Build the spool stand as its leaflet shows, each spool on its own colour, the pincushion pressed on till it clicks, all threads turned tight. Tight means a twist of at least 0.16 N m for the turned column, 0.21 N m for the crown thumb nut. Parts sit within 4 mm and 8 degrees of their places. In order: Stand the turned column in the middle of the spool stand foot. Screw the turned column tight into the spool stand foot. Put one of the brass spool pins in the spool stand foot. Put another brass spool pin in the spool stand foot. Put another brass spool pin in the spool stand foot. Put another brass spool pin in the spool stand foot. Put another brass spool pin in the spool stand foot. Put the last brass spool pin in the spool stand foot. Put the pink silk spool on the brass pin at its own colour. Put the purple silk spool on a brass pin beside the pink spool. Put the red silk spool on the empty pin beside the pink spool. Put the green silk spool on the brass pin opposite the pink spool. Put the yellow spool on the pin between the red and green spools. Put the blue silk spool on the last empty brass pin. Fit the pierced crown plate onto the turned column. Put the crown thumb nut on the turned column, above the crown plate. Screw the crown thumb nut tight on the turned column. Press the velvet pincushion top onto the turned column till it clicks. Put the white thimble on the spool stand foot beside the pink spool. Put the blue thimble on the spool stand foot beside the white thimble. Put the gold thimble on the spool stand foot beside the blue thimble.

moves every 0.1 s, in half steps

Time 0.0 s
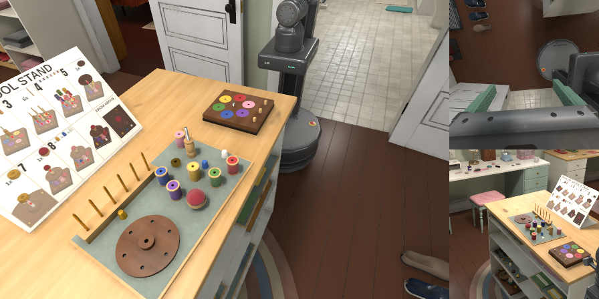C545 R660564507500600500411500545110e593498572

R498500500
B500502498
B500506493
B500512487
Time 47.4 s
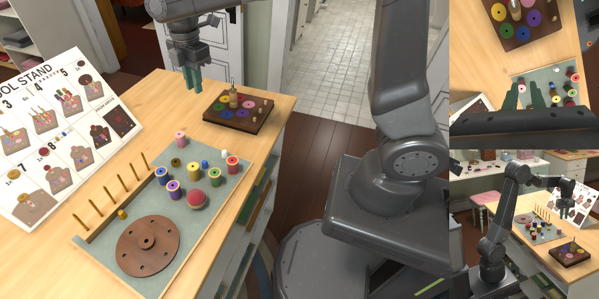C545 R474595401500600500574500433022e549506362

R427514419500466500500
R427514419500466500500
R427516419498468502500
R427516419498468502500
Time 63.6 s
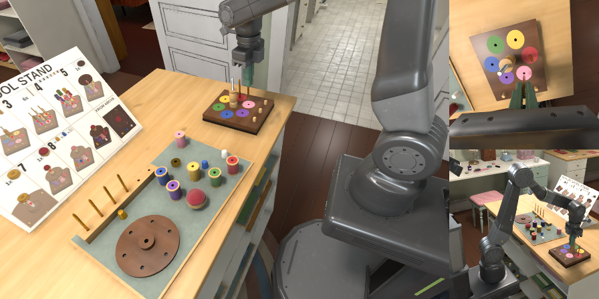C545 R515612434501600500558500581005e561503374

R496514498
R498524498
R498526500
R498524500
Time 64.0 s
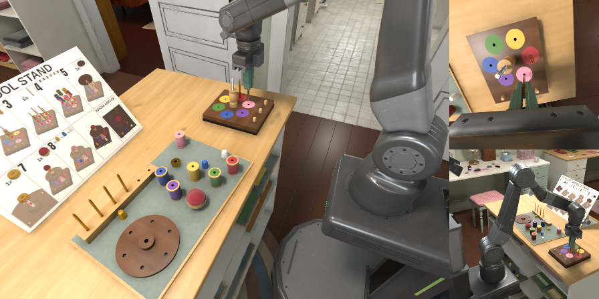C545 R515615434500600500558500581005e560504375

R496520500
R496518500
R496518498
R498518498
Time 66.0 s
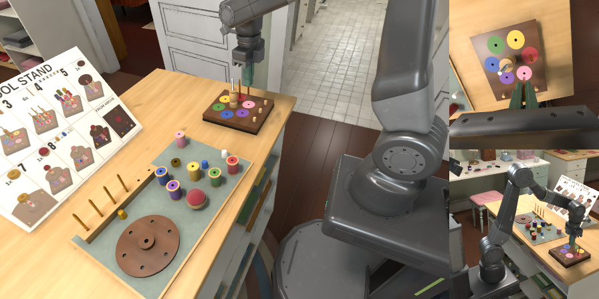C545 R515611434500600500558500581005e561503373

R498520498
R500536496
R500534498
R498524498
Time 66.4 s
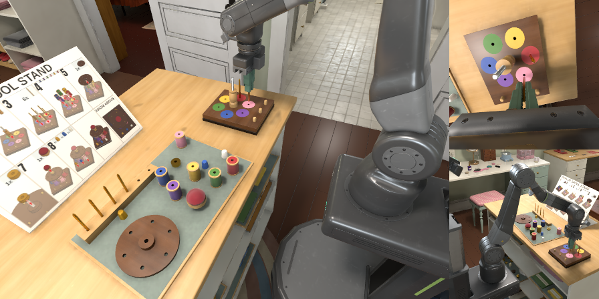C545 R516617434500600500558500581005e560504375

R498520498
R498520498
R498518500
R496518500
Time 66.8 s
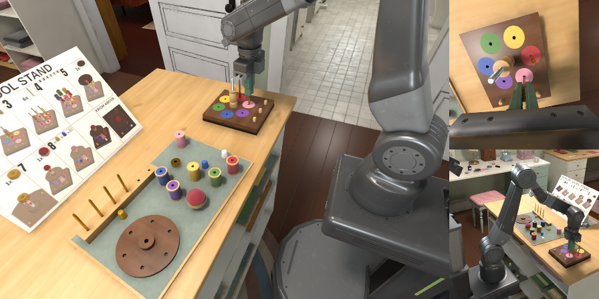C545 R516620434500600500558500581005e558505376

R496520500
R496526500
R498526500
hold
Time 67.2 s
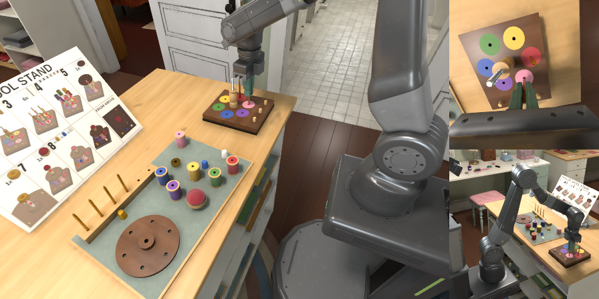C545 R515621434499600500558500582005e557505377

hold
R500506498
R500492498
R498476498
R496464498
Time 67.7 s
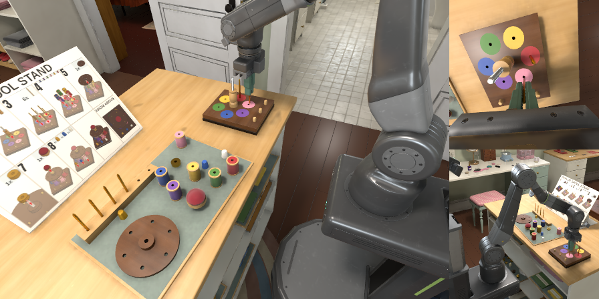C545 R516619434500600500558500581005e559505376

R496468498
R498478498
R496488500
hold
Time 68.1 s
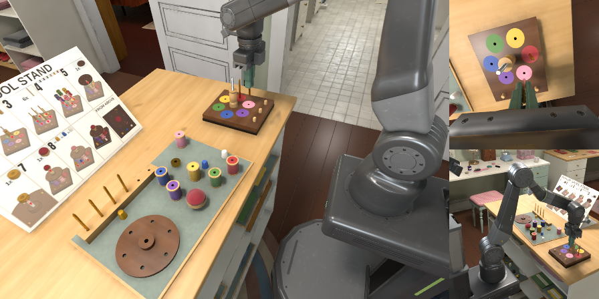C545 R516613434500600500558500581005e561503373

hold
hold
R498516500
R496528500
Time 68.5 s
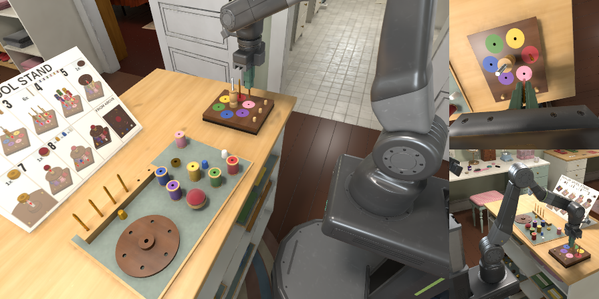C545 R516615434500600500558500581005e561504374

R496528500
R496522500
R496520500
R498520500
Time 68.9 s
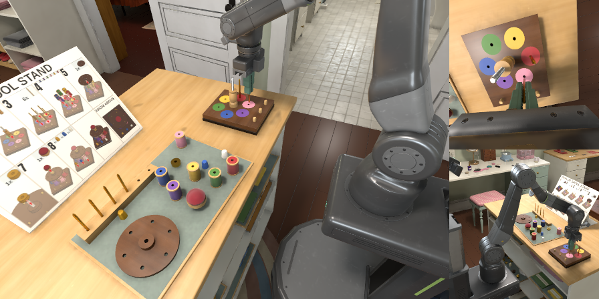C545 R515619434500600500558500581005e558505376

R498518500
R498518498
R496518498
R496518500
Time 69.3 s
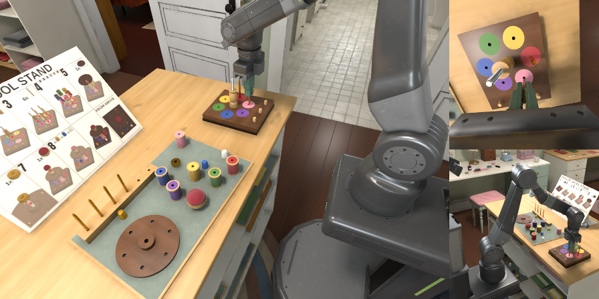C545 R516621434500600500558500581005e557505377

R496520500
hold
hold
R498506498
R498494498
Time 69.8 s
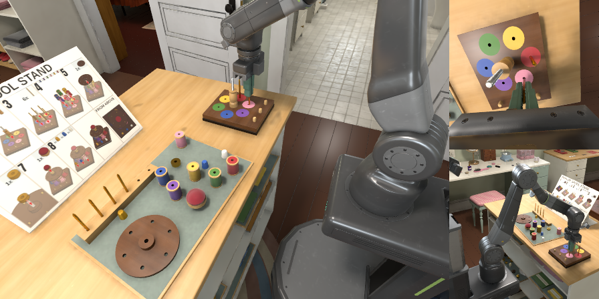C545 R515621434500600500558500581005e557506377

R498476498
R496464498
R496468498
R496478500
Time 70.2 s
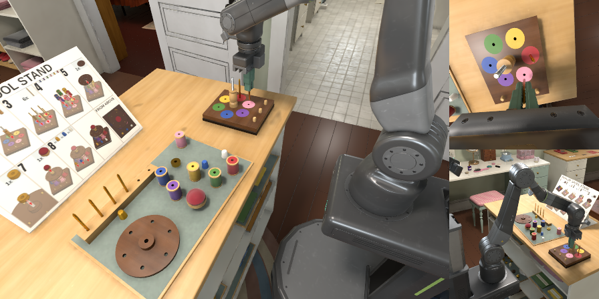C545 R515615434500600500558500581005e560504374

R496488500
hold
R498502500
hold
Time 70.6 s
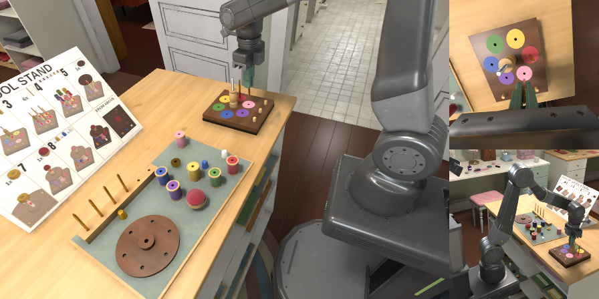C545 R515613434500600500558500581005e561504374

hold
hold
R496514498
R496524496
R496526498
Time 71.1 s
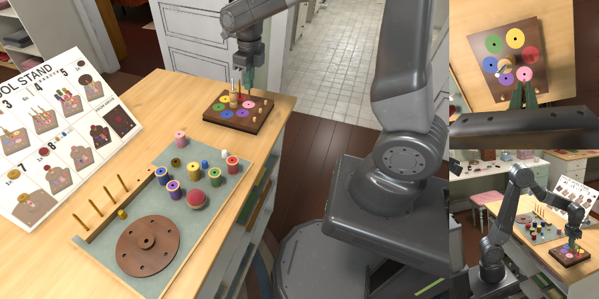C545 R515615434500600500558500581005e560504374

R496522500
R496520500
R498520498
R498520498
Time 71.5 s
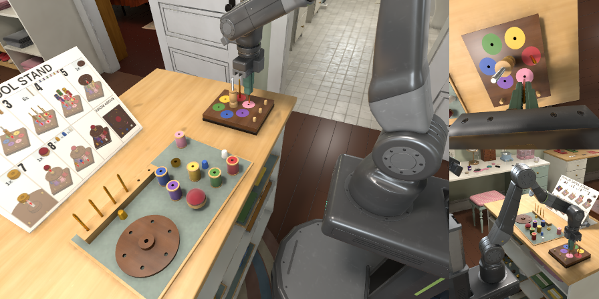C545 R515619434500600500558500581005e558505376

R498518500
R496518500
R496518500
hold
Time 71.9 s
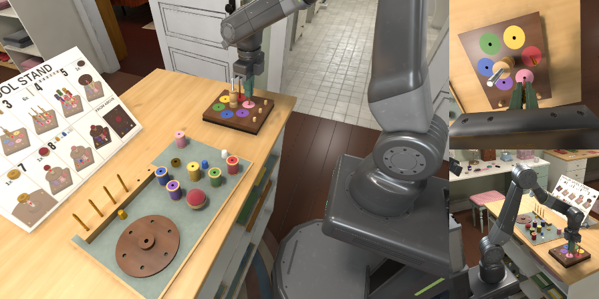C545 R515621434500600500558500581005e557505377

hold
R496506500
R496492498
R496476498
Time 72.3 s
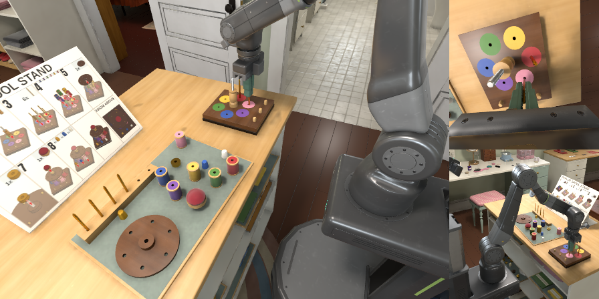C545 R515621434500600500558500581005e558505376

R498464498
R498468500
R498476500
R496488500
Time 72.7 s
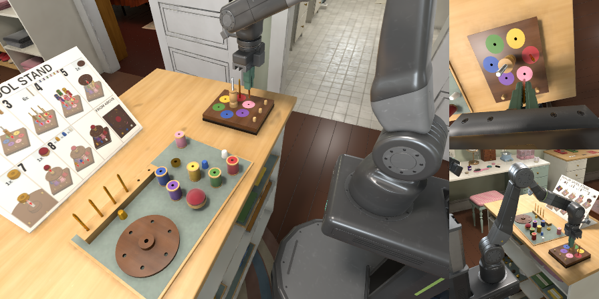C545 R515613434500600500558500581005e561504374

hold
hold
R498514500
R500526500
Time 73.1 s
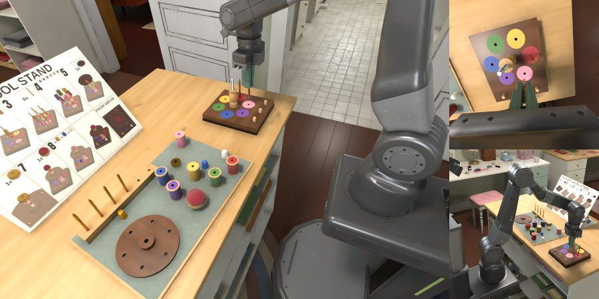C545 R515614434500600500558500581005e561504374

R500528500
R498522500
R496520500
R496520500
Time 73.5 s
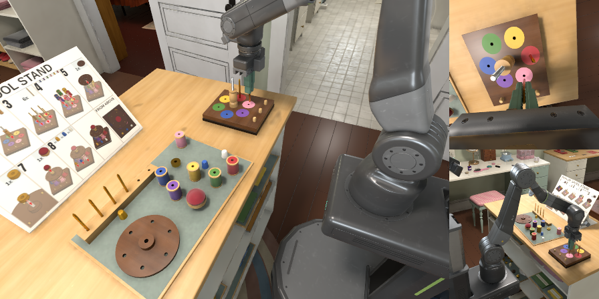C545 R516618434500600500558500581005e559505376

R496518500
R498518500
R498518498
R498516498
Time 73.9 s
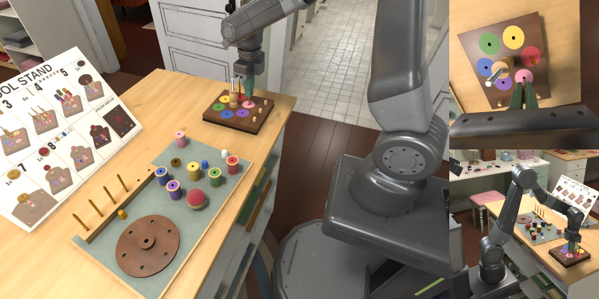C545 R516621434500600500558500581005e557505377

R496518498
R496518500498500498500
hold
hold
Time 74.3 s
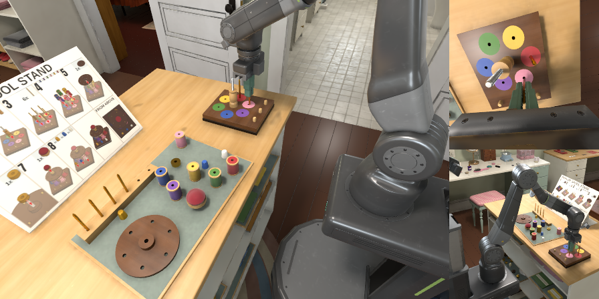C545 R516621434501600500558500581005e557506377

R498504498
R498492498
R498476498
R498464498
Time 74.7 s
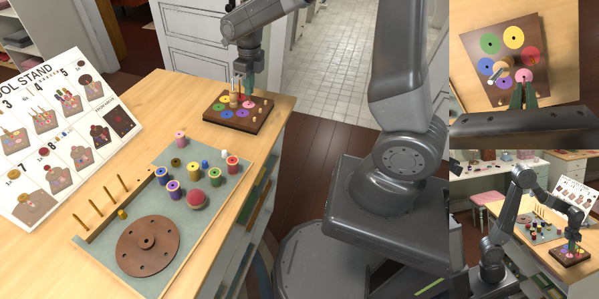C545 R516619434500600500558500581005e558505376

R496466498
R496476500
R496490500
hold
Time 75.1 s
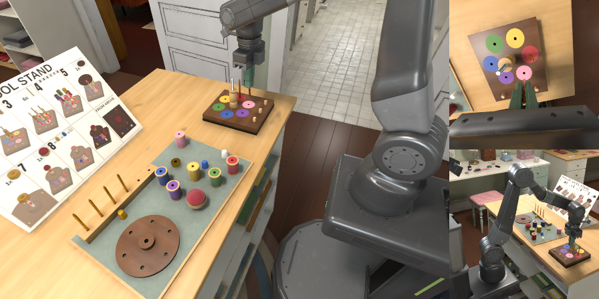C545 R516613434500600500558500581005e561504374

hold
R494518502504500504500
R494532502505500508500
R496532502504500506500
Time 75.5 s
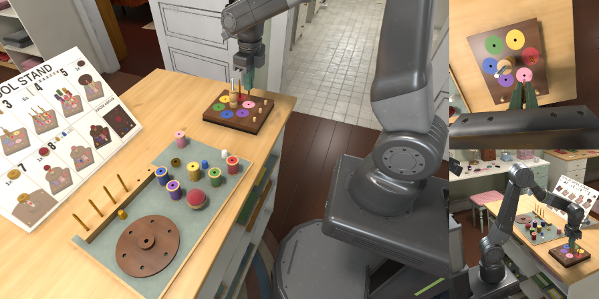C545 R515616434497600502558500582005e560504374

R496524500
R496518500
R496516498
R496514500
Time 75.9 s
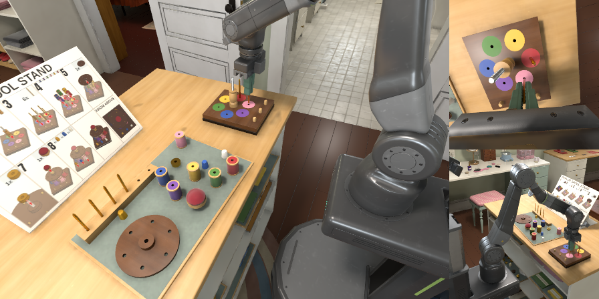C545 R515620434496600502558500582005e559505375

R496514500
R498514500
R498512498
R498508498
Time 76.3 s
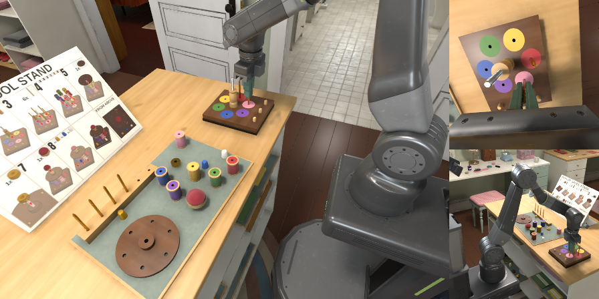C545 R515622434496600502558500582005e558505376

hold
hold
R496508500
R496514500
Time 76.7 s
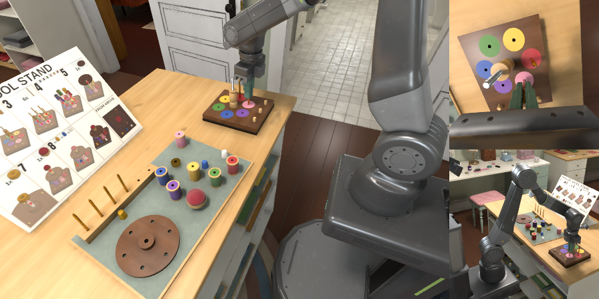C545 R515623434496600502558500582005e558505376

R496516500
R498514498
hold
hold
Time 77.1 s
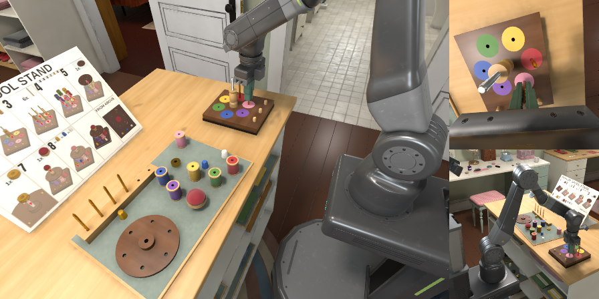C545 R515625434496600503558500582005e557506377

hold
R496502500500500500512
hold
hold
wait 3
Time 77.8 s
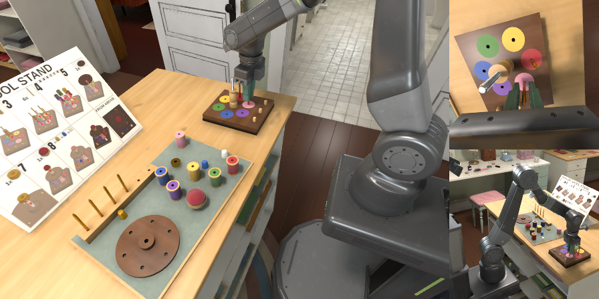C545 R515625434496600502558500582017e557506377

R498494498
R498474498
R498448500500500498500
R496424500
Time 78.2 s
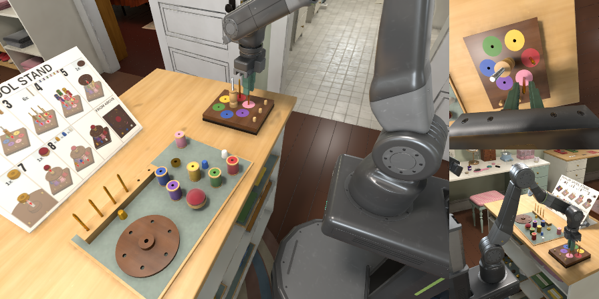C545 R515616434497600502558500581017e560504375

R487416487500500498505
R470424470
R449450451498500498500
R434480436
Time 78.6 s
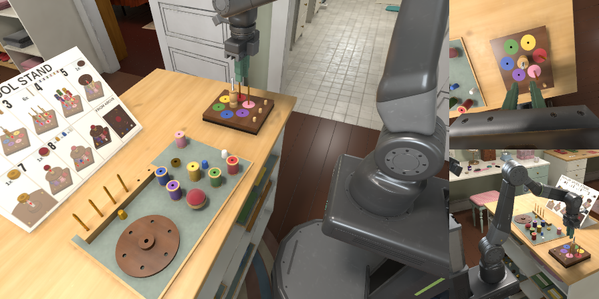C545 R508602426497600502558500581022e565501368

R427500427
R425506425
R427506425
R427506425498500498500
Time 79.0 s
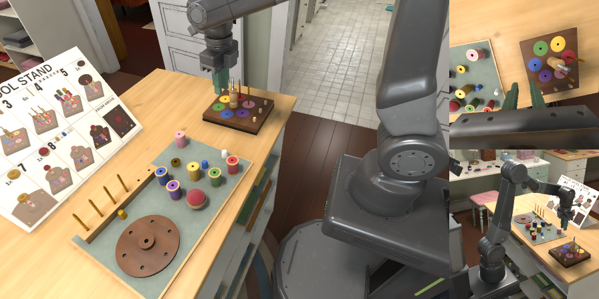C545 R492602410498600502558499581022e559502363

R425508425
R425508425498500500500
R427506425
R427506425498500500500
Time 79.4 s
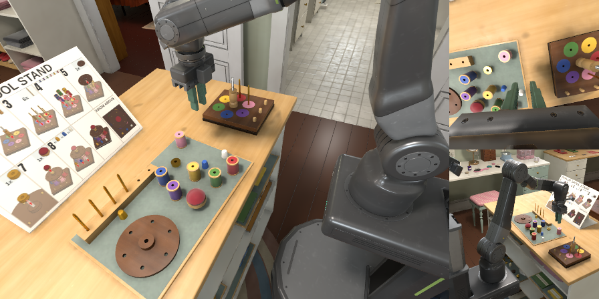C545 R477603394499600502558499581022e551505359

R425508425
R425508425
R425506425498500500500
R425506425
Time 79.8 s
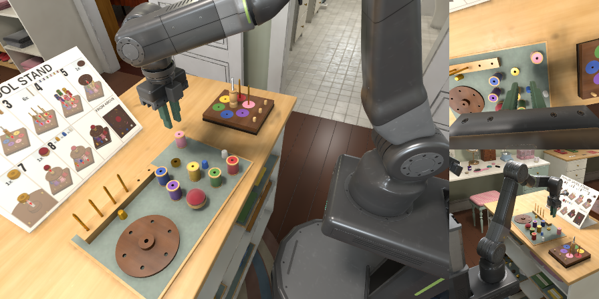C545 R461604377499600501558500581022e541509354

R425506425
R425506425498500500500
R427508425498500498500
R425508425
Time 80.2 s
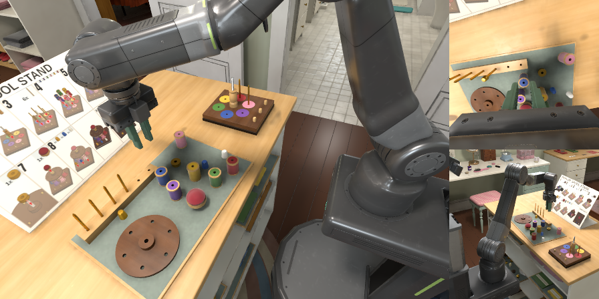C545 R446605361501600500558500581022e529516347

R427510427
R430516431
R443524444
R466530468
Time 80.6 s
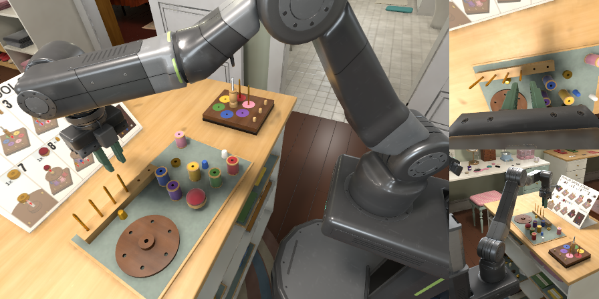C545 R433608347501600500558499581022e519526341

R485526487
hold
hold
R496504500
hold
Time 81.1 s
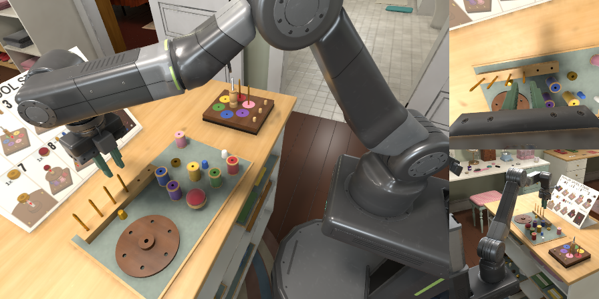C545 R432610347500600500558500581022e517527340

hold
R496520498
R496536498
R496550498
R496554500
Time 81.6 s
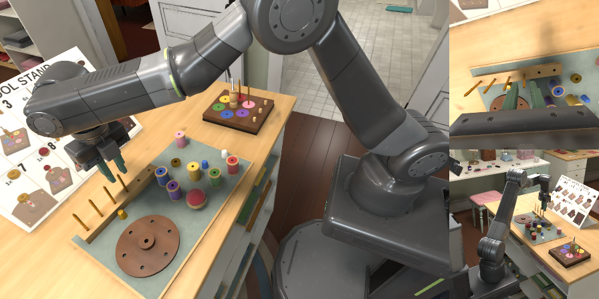C545 R432617347500600500558500581022e516529340

R496546500
R496532500
R496518500
hold
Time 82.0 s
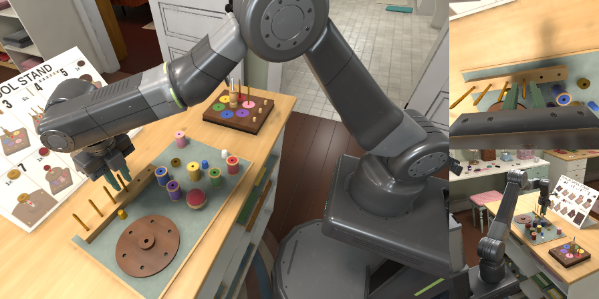C545 R432624347500600500558500581022e514531340

hold
R496502498500500500478
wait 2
R496504500
hold
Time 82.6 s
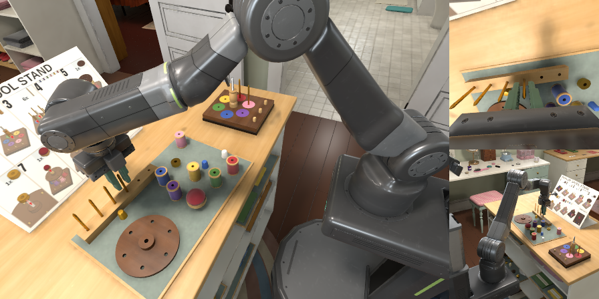C545 R432623347500600500558500581005e514531340

hold
R496502500
R496488500
R496472500
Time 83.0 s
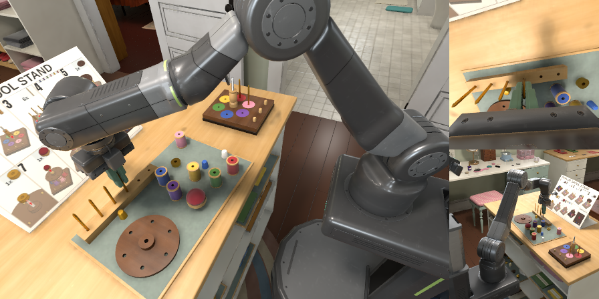C545 R432621347500600500558500581005e514530340

R498458500
R502452504
R514444527
R529442550
